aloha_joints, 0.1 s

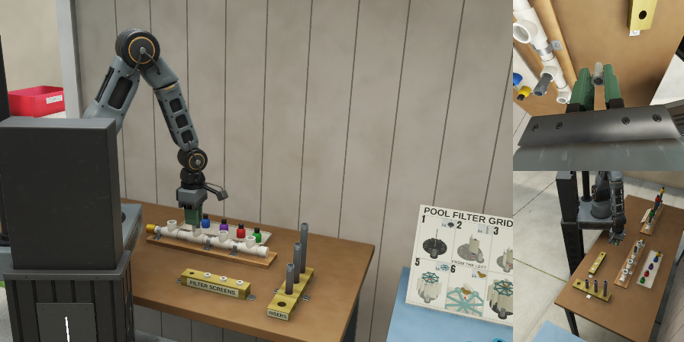R joints 66 19 142 -1 19 -136, 171 -256 164, -1 -1 -100, -95 32 0, 17. Torso joints 590. Base. Camera -1204 -368 774, 95 -5 -31, -4 -100 3
[1.155, 0.325, 2.486, -0.026, 0.324, -2.375, 0.18, 0.590, 0.000, 0.000, 0.000]

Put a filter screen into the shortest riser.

[0.996, 0.324, 2.404, -0.001, 0.404, -2.302, 0.16, 0.590, 0.000, 0.000, 0.000]
